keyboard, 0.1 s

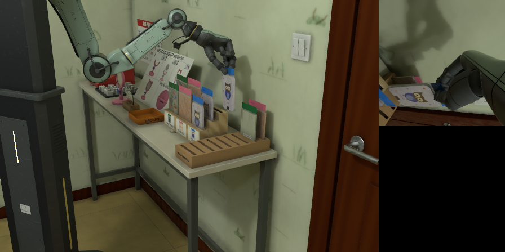R 139 333 1565, 38 78 -50, 85 -9 51, 0, tips 20 47 148, 30 61 150, 11 61 149, -14 50 69. Base. Camera 1472, 0 34 94, 100 1 0

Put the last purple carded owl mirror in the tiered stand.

> a11 w17
